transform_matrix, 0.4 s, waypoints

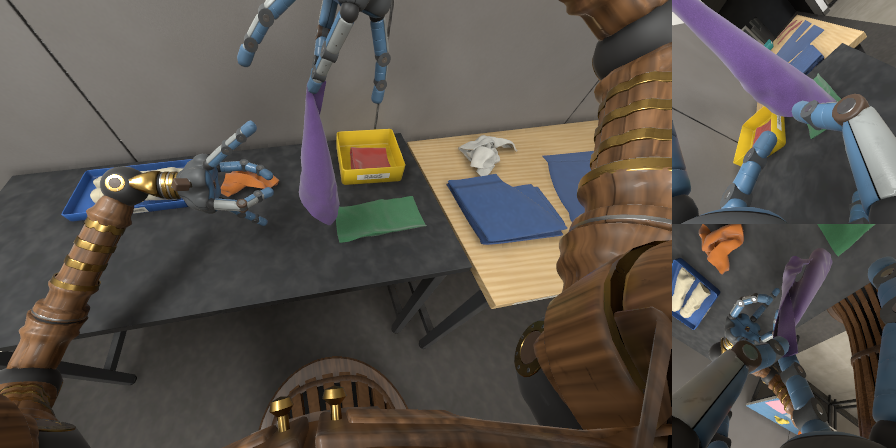R 560 -60 439, 0 34 -94, -100 0 0, 0, tips 0 -6 180, 115 0 177, -6 9 183, -115 0 177. L 560 76 213, 0 -99 -14, -100 0 0, 32, tips 0 26 179, 146 0 158, 0 -26 179, -145 0 158. Base. Head -10 54. Camera 108 -12 649, 58 -10 -81, -17 -99 0
right matrix: 0.002 -1.000 0.000 0.560 -0.939 -0.002 0.343 -0.060 -0.343 0.000 -0.939 0.439; gripper: 0.000; thumb: 0.000 -0.006 0.180; index: 0.115 0.000 0.177; middle: -0.006 0.009 0.183; ring: -0.115 0.000 0.177
left matrix: 0.003 -1.000 -0.001 0.560 -0.141 0.001 -0.990 0.076 0.990 0.003 -0.141 0.213; gripper: 0.032; thumb: 0.000 0.026 0.179; index: 0.146 0.000 0.158; middle: 0.000 -0.026 0.179; ring: -0.145 0.000 0.158
base: 0.000 0.000 0.000
head: -0.172 0.942

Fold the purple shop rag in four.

right matrix: -0.002 -1.000 0.003 0.560 -0.937 0.003 0.350 -0.061 -0.350 -0.002 -0.937 0.439; thumb: 0.000 0.009 0.171; middle: 0.000 -0.019 0.168; ring: -0.116 0.000 0.177
left matrix: 0.003 -1.000 -0.001 0.560 -0.141 0.001 -0.990 0.076 0.990 0.003 -0.141 0.212; middle: 0.000 -0.026 0.178; ring: -0.146 0.000 0.158
